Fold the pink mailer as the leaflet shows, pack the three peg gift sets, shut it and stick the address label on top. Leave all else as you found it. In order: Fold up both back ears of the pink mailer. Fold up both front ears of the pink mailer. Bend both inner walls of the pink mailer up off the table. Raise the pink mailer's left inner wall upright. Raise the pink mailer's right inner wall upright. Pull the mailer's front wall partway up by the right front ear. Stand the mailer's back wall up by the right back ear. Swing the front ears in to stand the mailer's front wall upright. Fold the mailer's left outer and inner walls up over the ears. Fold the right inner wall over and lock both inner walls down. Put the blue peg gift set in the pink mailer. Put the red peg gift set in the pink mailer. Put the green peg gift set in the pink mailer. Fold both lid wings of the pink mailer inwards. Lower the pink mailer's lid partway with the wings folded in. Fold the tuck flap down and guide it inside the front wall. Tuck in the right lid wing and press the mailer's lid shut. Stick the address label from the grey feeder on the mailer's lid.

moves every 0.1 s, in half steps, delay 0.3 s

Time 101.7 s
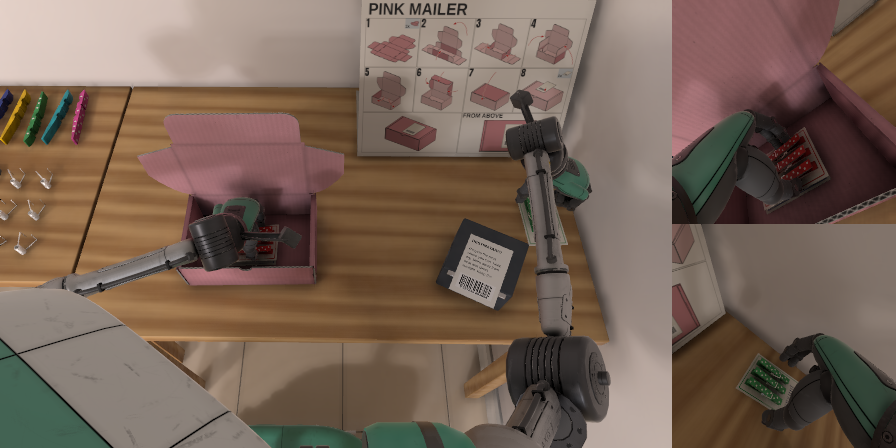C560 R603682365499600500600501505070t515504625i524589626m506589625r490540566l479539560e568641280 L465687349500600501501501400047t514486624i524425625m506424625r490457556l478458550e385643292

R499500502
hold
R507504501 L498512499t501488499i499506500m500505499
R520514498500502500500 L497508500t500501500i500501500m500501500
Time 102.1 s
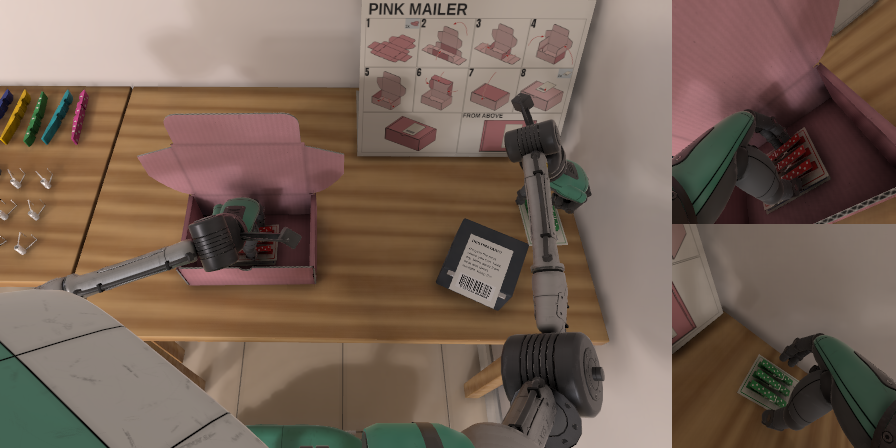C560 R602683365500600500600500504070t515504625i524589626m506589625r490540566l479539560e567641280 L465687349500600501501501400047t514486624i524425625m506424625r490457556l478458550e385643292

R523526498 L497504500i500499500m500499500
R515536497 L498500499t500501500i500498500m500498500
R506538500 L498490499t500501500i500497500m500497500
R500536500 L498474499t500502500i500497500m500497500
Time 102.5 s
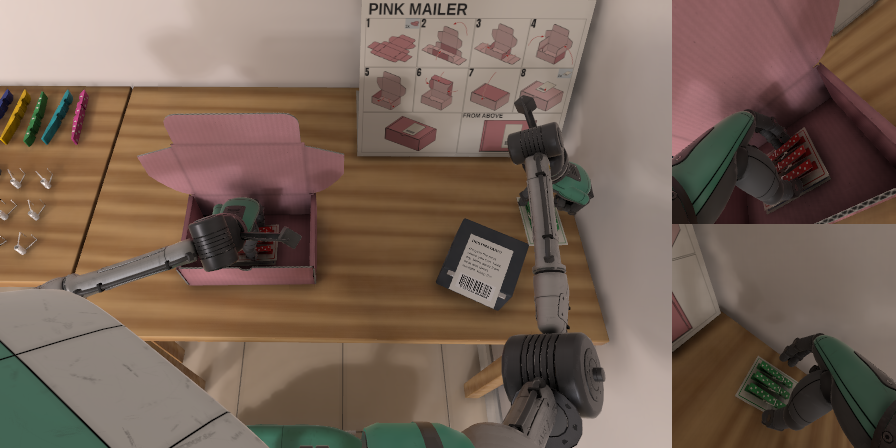C560 R605685365500600500600500503070t515504625i524589626m506589625r490540566l479539560e567641280 L465687349500600501501501400049t515488625i524425625m506424625r490457556l478458550e385643292

R498526499 L500450500t500506500i500492500m500493500r500501504l500501503
L500432500t500503500r500501503e499474517
R500502500 L500428500r500502507l501502506e499472520
L500440500r500501504l500501503
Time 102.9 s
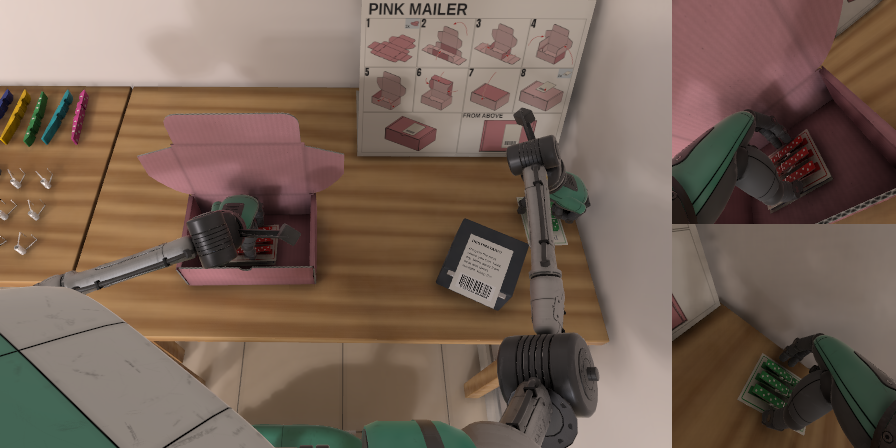C560 R606693365500600500600500503070t515504625i524589626m506589625r490540566l479539560e566643279 L464682349500600500501500400056t514491625i524420625m506419625r490457556l478459551e385642293

L498462499
R500500500 L500482500r500500502l500500502
Lr500500502
hold
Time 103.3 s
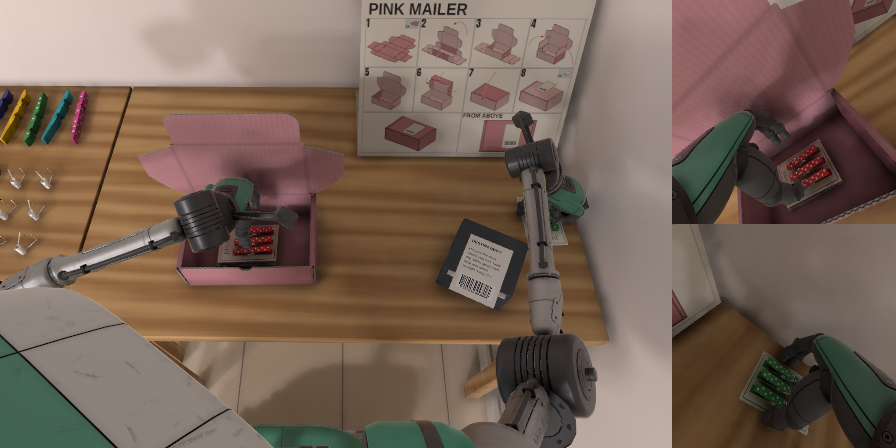C560 R606693365500600500600500503070t515504625i524589626m506589625r490540566l479539560e566643279 L464670349500600500501500400062t514492625i524415625m506415625r490459562l478460556e385637296

Rm501500500 Lr500500502l501500502
Rt500504500i500497500m500495500 L488498498500500497500
L467496496499500492500
Ri500496500m500495500 L434494494500500482500r500501501
Rt500503500i500496500m500495500 L403490494500500472500
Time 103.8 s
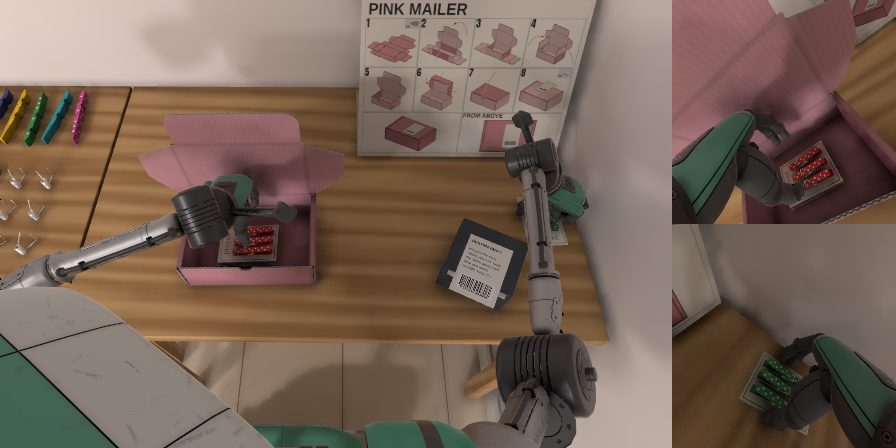C560 R606693365500600500600500503070t515504625i524589626m506589625r490540566l479539560e566643279 L464670349500600500501500400062t514492625i524415625m506415625r490459564l478460558e385637296

Rt500504500i500496500m500495500 L382486491500500466500e370470403
Ri500496500m500495500 L373484489500500466500e370448390
Rt500503500i500495500m500495500 L373484492500502463500e384430380
Rt499499500m500499500 L374486498498502462500e404416382
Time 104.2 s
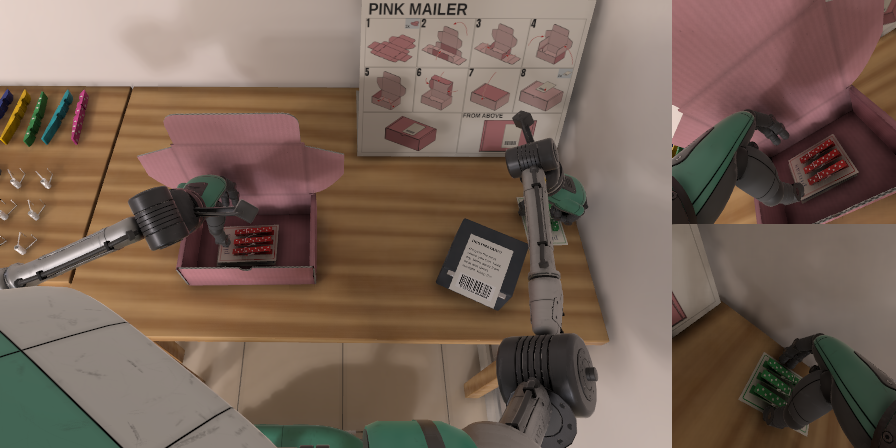C560 R606693365500600500600500503061t515508625i524584626m506584625r490540566l479539560e566643279 L450668348514599500501500400062t514492625i524415625m506415625r490460566l479460559e364635282

Ri500495500 L378484517500500460500
Ri500495500 L390482546499500457500
Ri500494500 L414480577501498456500
Rt501505500i500498500m500497500 L442480600501498459500
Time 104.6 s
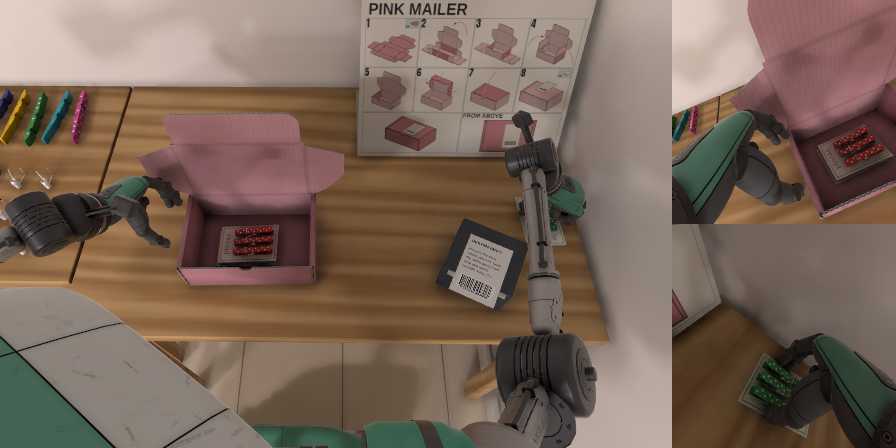C560 R606693365500600500600500503056t515509625i524579626m506581626r490540566l479539560e566643279 L429666346536593500500500400062t514492625i524415625m506415625r490460566l479460559e347624264

Rt501514499i499494499m500493499r500500498l500500498 L467484598502498467500
Rt502523498i499491498m500490498r500500497 L484488578501500474500
R501490498t501523497i499489497m500490497l501500497 L494494547500500484500
R501472498t502524497i499487497m500488497r500500497l501501497 L499498520
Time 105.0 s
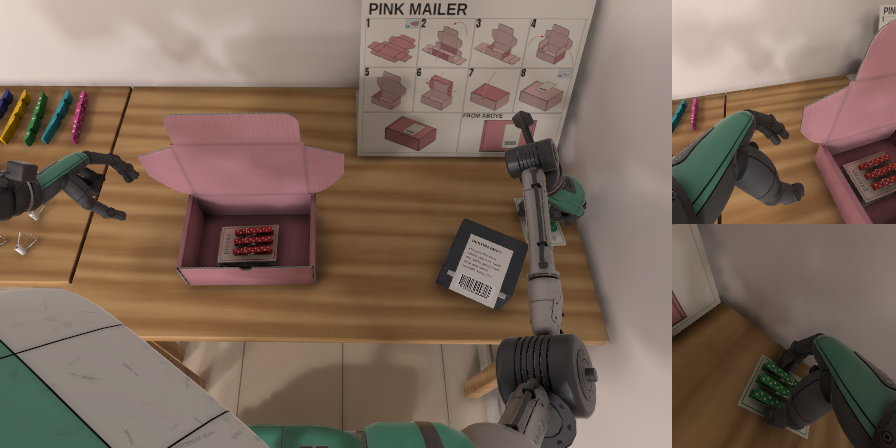C560 R606693365500600500600500503055t515508625i524577626m506580625r490540566l479539560e566643279 L411661362564577500501500400062t514492625i524415625m506415625r490460566l479460559e346622262

R497448497500498500500t502523497r500500497
R487428497500492500500l500500498e522486492
R468414494500484500500r500500497l500500498e527486484
R448406490500474500500
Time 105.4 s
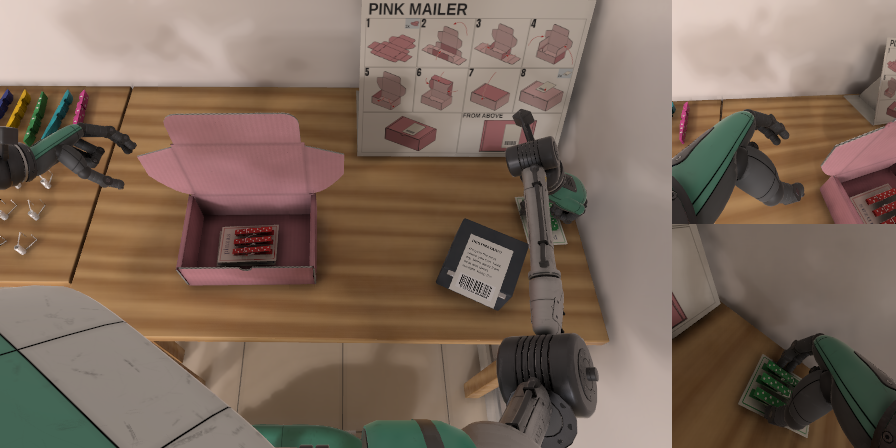C560 R606691365500600500600500503054t514510624i524577625m506580625r490540563l479539557e567642279 L410660371571570500500500400062t514492625i524415625m506415625r490460566l479460559e349625266

R424412485500466500500r500501497l500501498
R403432481500460500500
R386458477498460499500
R377480475497460500500r500501498l500501498
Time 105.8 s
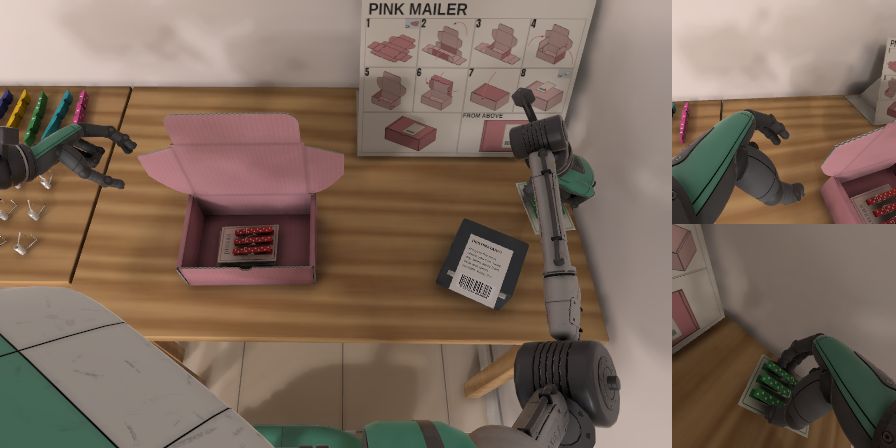C560 R600675364500600501599500513054t514510624i524577625m506580625r490540559l479540554e571640276 L410660371571571500501500400062t514492625i524415625m506415625r490460566l479460559e348625266

R374494475499462502500
R374498475499462502500e495518488
R374498475499462502500r500502499e491516495
R374498475500462500500e484516500
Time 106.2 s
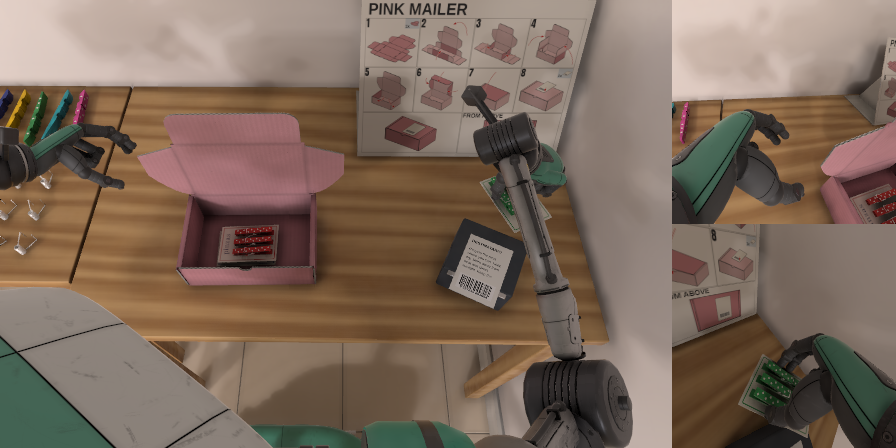C560 R576664360501600500591499543054t514510624i524577625m506580625r490541557l478541552e573644270 L410660371571571500501500400062t514492625i524415625m506415625r490460566l479460559e348625266

R372498475499462502500e478518505
R373498474499462502500e474518512
R374498475499462502500e470518517
R376500479502462501500e466518521
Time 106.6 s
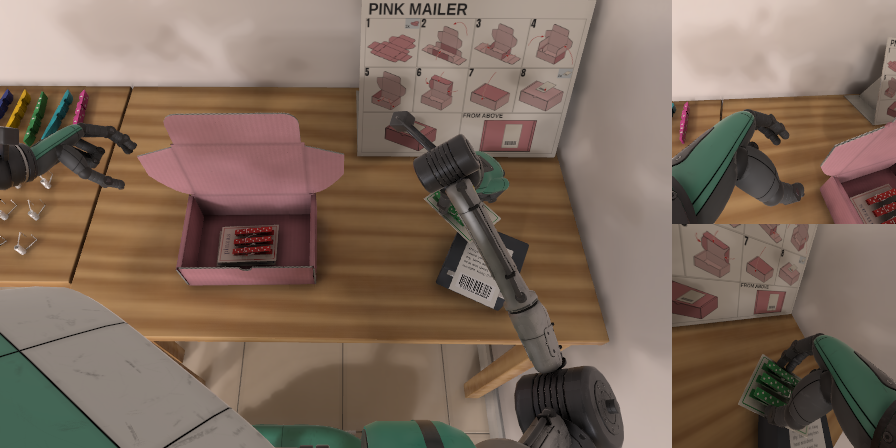C560 R550664355501600501576499565054t514510624i524577625m506580625r490543556l478541551e570647270 L410659371571571500501500400062t514492625i524415625m506415625r490460566l479460559e348625266

R375500483502464501500e460516526
R374506488500464500500e453516531
R375506493500462500500e447512534
R375512496499462502500e446510533
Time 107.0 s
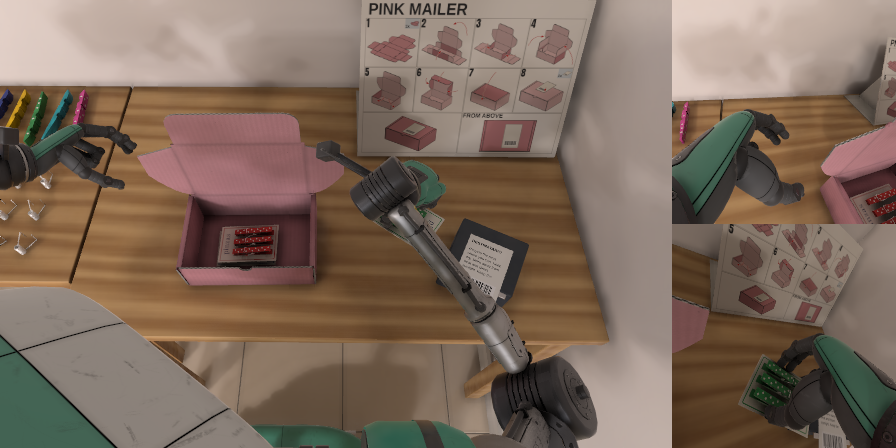C560 R528664351500600500559499581054t514510624i524577625m506580625r490543556l478541551e565649273 L410660371571571500501500400062t514492625i524415625m506415625r490460566l479460559e348625266

R375512499499462502500
R374512501502464501500
R375514502502464501500
R378512502500464500500
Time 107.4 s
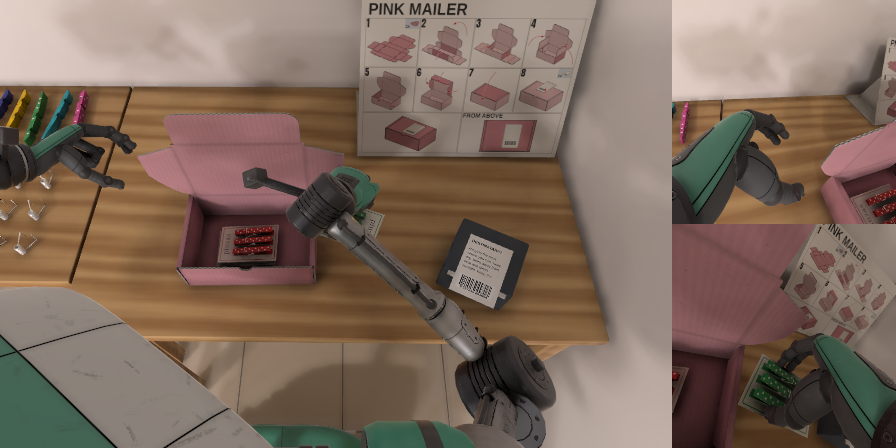C560 R502666349500600500537500593054t514510624i524577625m506580625r490543556l478541551e555652279 L410660371571571500501500400062t514492625i524415625m506415625r490460566l479460559e348625266

R394510502500468500500
R416508500502476501500
R449506501500484503500
R479502500
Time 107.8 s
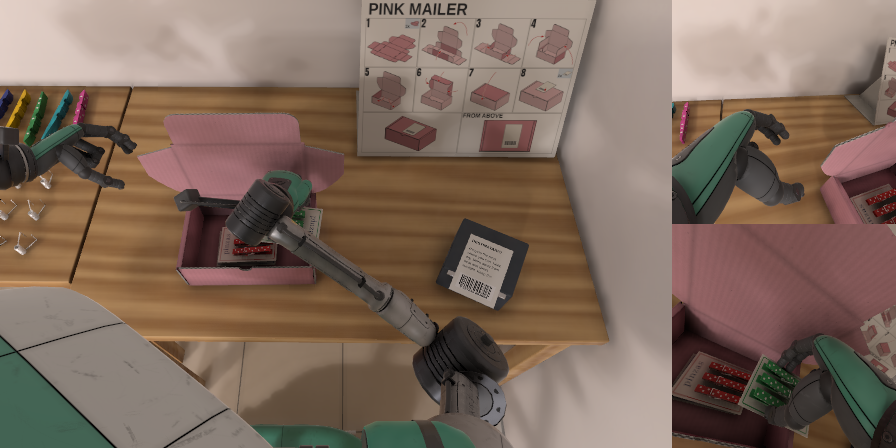C560 R474669349501600500509500600054t514510624i524577625m506580625r490543556l478541551e538653287 L410660371571571500501500400062t514492625i524415625m506415625r490460566l479460559e348625266

hold
Rt504523497m499487497
hold
L499498502
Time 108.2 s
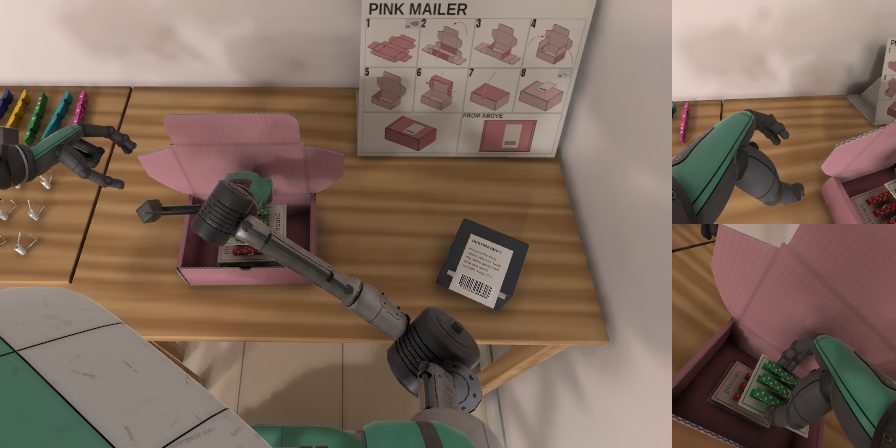C560 R464670350500600500499500600054t514510624i524577625m506580625r490543556l478541551e535653288 L410660371571571500501500400062t514492625i524415625m506415625r490460566l479460559e348625266

R500500503 L499498504 B498500500
R501500508 L501498508 B496500500
R501498511 L502500510 B494500500
R500496513t501523497i499487498e501490508 L500498513 B493500500
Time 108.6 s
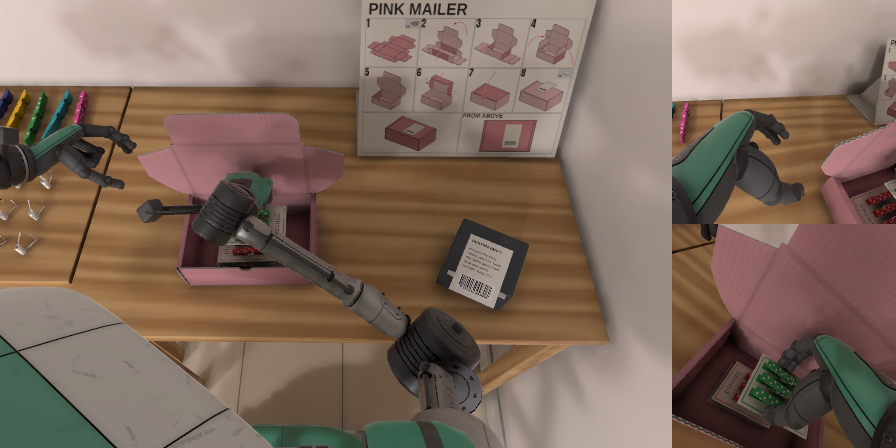C560 R464670350500600500499500600054t516510625i524577625m506579625r490543556l478541551e535653288 L409660371571571500501500400062t514492625i524415625m506415625r490460566l479460559e349626266

R500498518 L500500518 B491500500
R501500524 L500498521 B489500500
R499500526 L501500524 B487500500
R499496526 L501498527 B486500500
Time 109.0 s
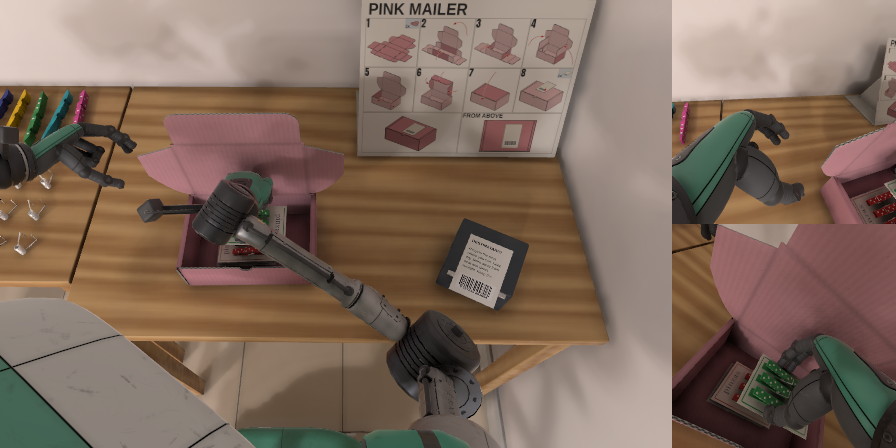C560 R464670350500600500499500600054t516510625i523577625m506580626r490543556l478541551e535651287 L409659371571571500501500400062t514492625i524415625m506415625r490460566l479460559e350627266

R500496528 L501498530 B485500500
R500498531 L500498531 B484500500
R500500534 L500500534 B483500500
R500498534 L500498534 B483500500
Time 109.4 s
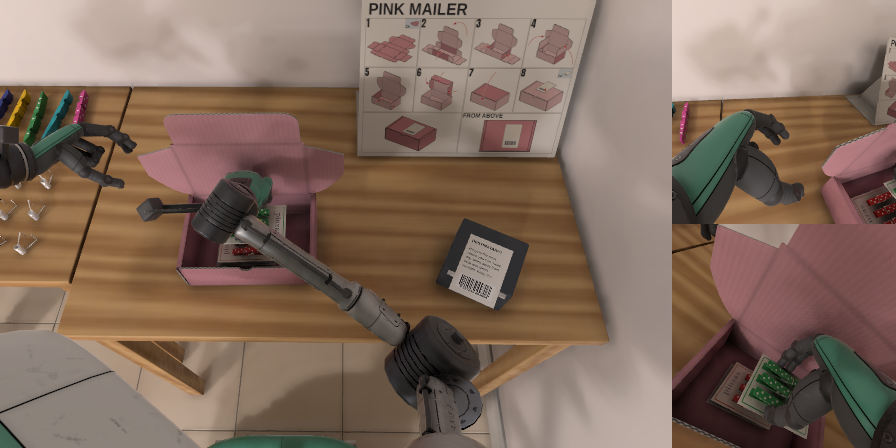C560 R464670350500600500499500600054t515510625i523577626m506580626r490543556l478541551e533650283 L410660371571571500500500400062t514492625i524415625m506415625r490460566l479460559e354629265

R500498534 L500498534 B483500500
R500498534 L500498534 B483500500
R500498534 L500500534 B483500500
R501498533t500523497 L501500533 B483500500
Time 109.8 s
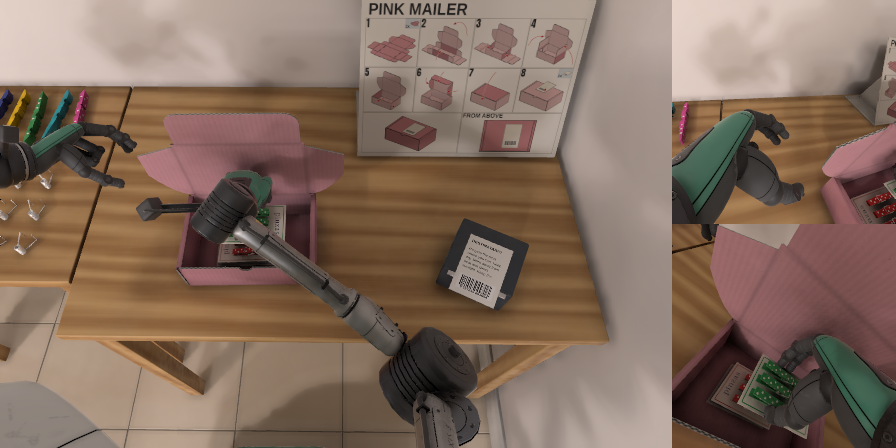C560 R464670350500600500499500600054t515510625i523577626m506580626r490543556l478541551e531648279 L410660371571571500500500400062t514492625i524415625m506415625r490460566l479460559e357630264

R501500530 L501500530 B484500500
R500498528 L501498530 B485500500
R498498527 L500498528 B487500500
R501500524 L501500524 B488500500
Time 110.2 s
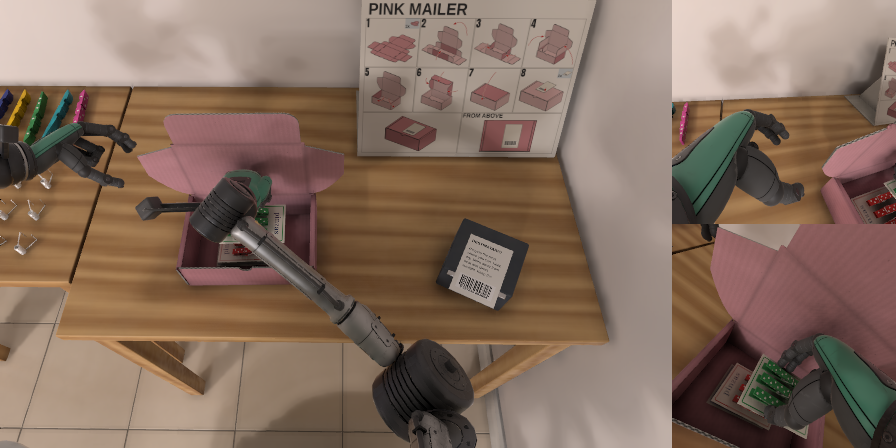C560 R465670350500600499499501600054t514510625i523577626m506580626r490543556l478541551e528645274 L410660371571571500500500400062t514492625i524415625m506415625r490460566l479460559e364630263

R500498521 L500500521 B489500500
R501498517 L500500518 B491500500
R500498513 L500498513 B493500500
R499500510 L501500508 B495500500
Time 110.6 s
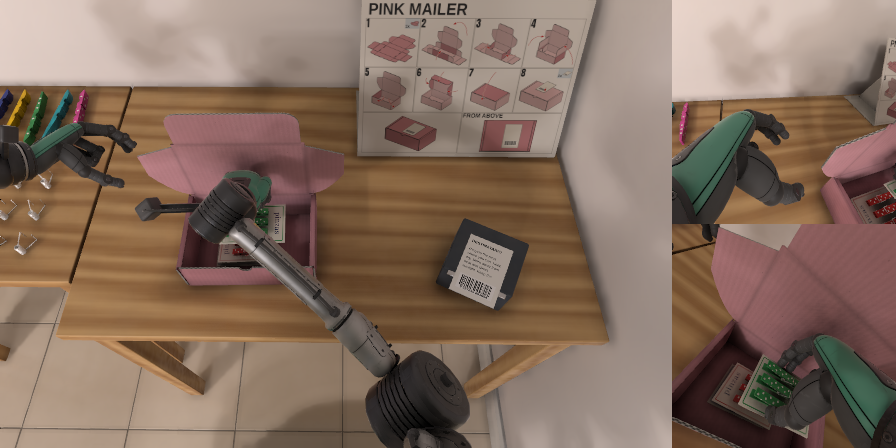C560 R464670350500600500499500600054t514510624i523577626m506580626r490543556l478541551e526644271 L410660371571571500500500400062t514492625i524415625m506415625r490460566l479460559e367629263

L500500506
R500500503 L500498503
hold
hold
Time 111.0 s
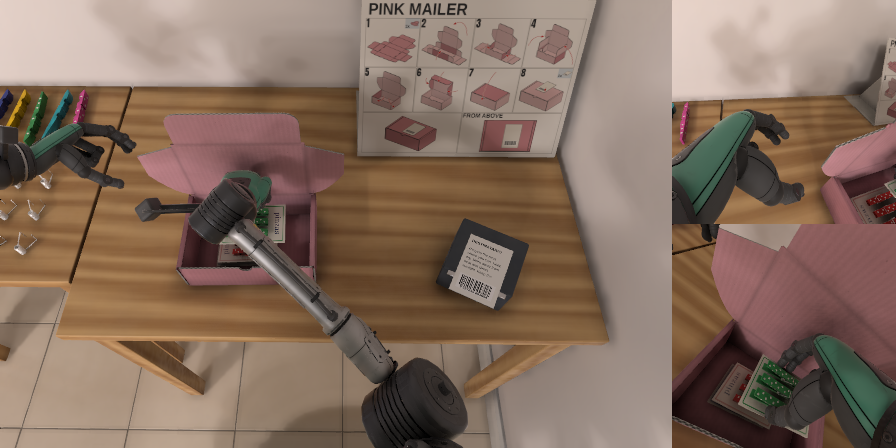C560 R464670350500600500499500600054t514510624i523577626m506580626r490543556l478541551e525642269 L410660371571571500501500400062t514492625i524415625m506415625r490460566l479460559e370629263

hold
hold
R501520498 L508484494
R503542497 L516468487
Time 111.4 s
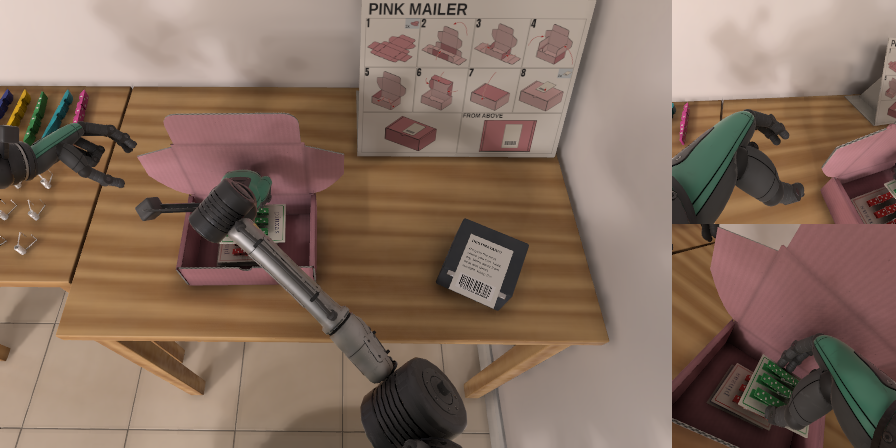C560 R464670350500600500499500600054t514510624i523577626m506580626r490543556l478541551e525642269 L410660371571571500501500400062t514492625i524415625m506415625r490460566l479460559e371629263

R505558497 L528446479
R505556497 L535436474
R503546497 L532438477
R501534498 L523456483500500500500
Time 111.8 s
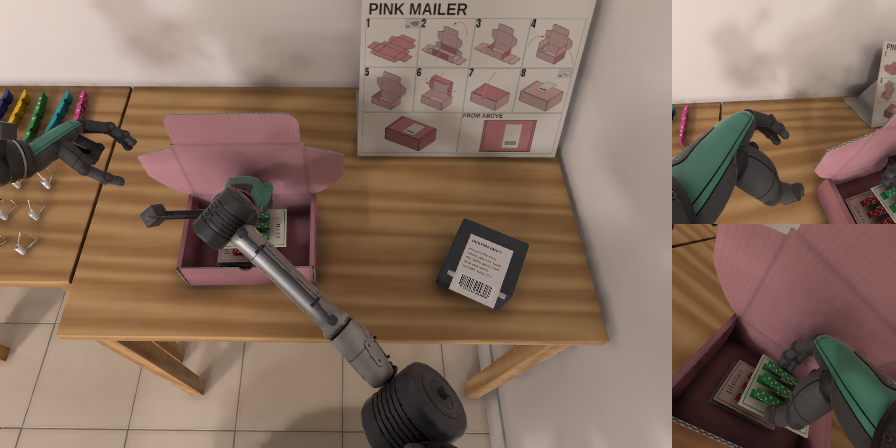C560 R465675350500600500499500600054t514510624i523577626m506580626r490543556l478541551e525644268 L412656370571571500501500400062t514492625i524415625m506415625r490460566l479460559e369628262

R500516500t503523497m500487496 L513476490
hold
Rt502523497m500484496
hold
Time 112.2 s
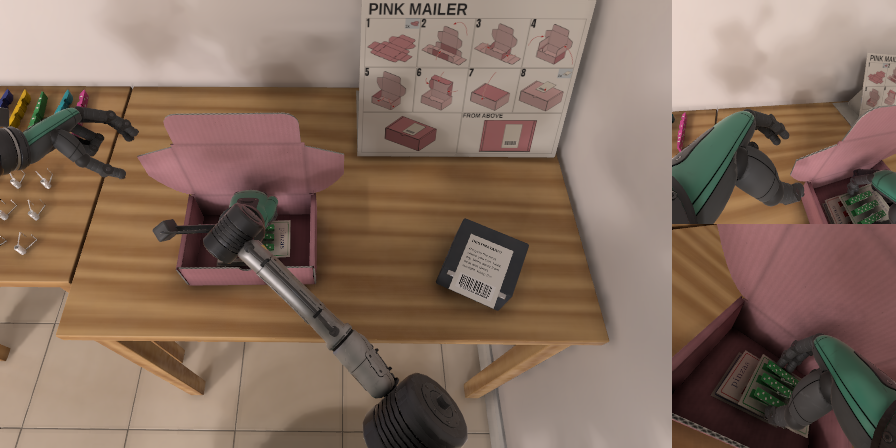C560 R466684349500600500499500600052t514511624i523574625m506580626r490543556l478541551e526647265 L417645366570571501501500400062t514492625i524415625m506415625r490460566l479460559e365626260

Rt501518498i500494499m500488497
R500498500t500506500i500498500m500496499
R500496500t500499500i500501500m500501500
Rt500499500i500501500m500502500
R500492500t501497500i499501500m500506501
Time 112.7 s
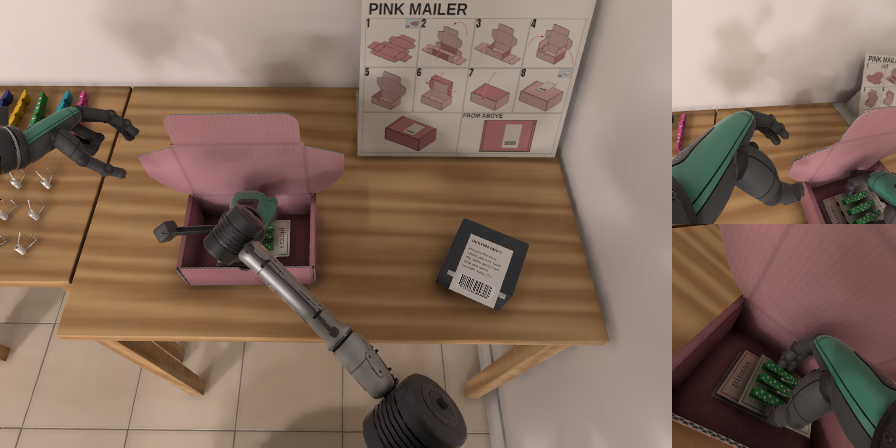C560 R465684349500600500499500600051t515510625i524573625m506581626r490543556l478541551e526647265 L418644366571571501501500400062t514492625i524415625m506415625r490460566l479460559e365625260

R500476497t501497500i500502500m500504500
R501456498t500494500i500507500m500506500r500499501l500499501
R513432498500500503500t500497500i500511500m500504500r500499502l501498503
R528416498501500508500t500499500r500498506l501498505
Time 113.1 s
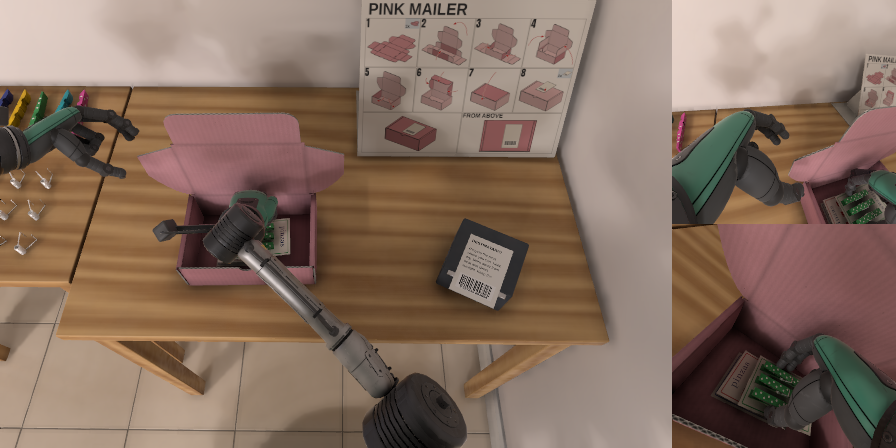C560 R465682349500600500499500600056t515508625i523575625m506583626r490543556l478541551e526647266 L418644366571571501501500400062t514492625i524415625m506415625r490460566l479460559e365625260

R564418496500500518500t500502500r500499504e561494496
R597432493500498528500r500497504e589506478
R620442491499498536500r500499505l500500502e599512463
R624442493499500538500
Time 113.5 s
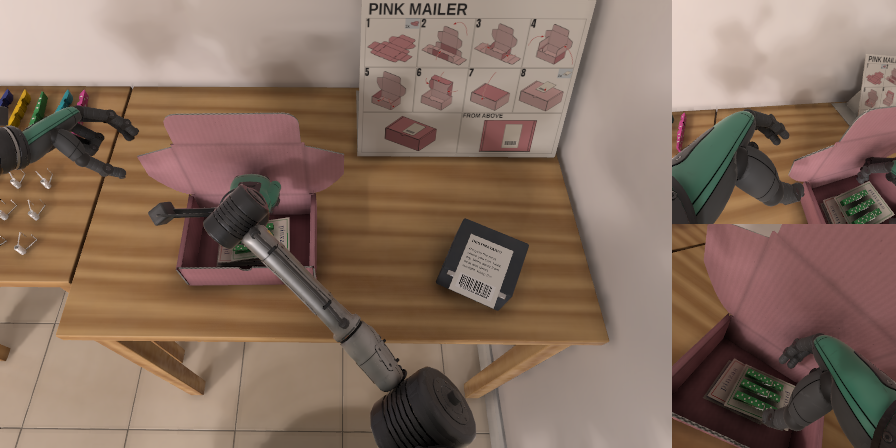C560 R471667349494600501499499600066t515506625i523586625m506587626r490541561l479539555e531645267 L417644366571571501501500400062t514492625i524415625m506415625r490460566l479460559e365625260

R624442493499500538500l500500502
R622442496499498538500
R614444510499498541500r500500501l500500502
R602450531498500546500
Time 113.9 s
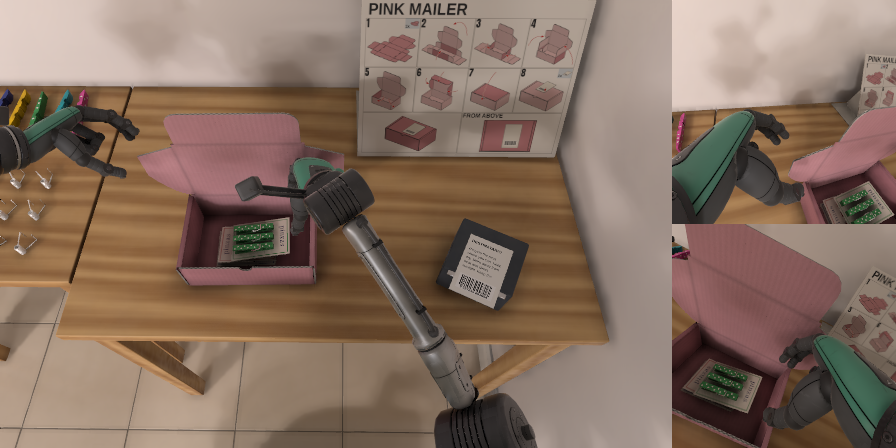C560 R491657348472596500499499600065t515507625i523586625m506587626r490540565l478539557e546646261 L418644366571571501501500400062t514492625i524415625m506415625r490460566l479460559e365625260

R565468563498500543500
R528482587499500538500
R500494587500500528500
R492498569500500521500 L497500500
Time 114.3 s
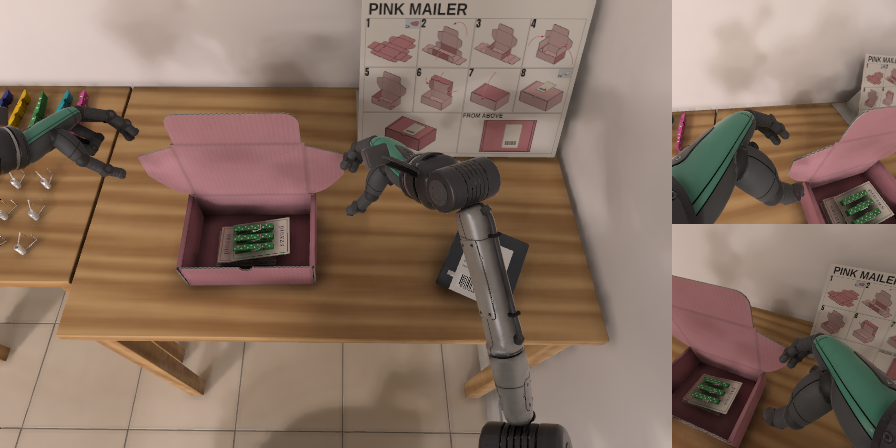C560 R513645353442581500499500600065t515507625i523586625m506587626r490540566l478539559e556645256 L418644366571571501501500400062t514492625i524415625m506415625r490460566l479460559e365625260

R492500538
hold
hold
R498500499500500500500
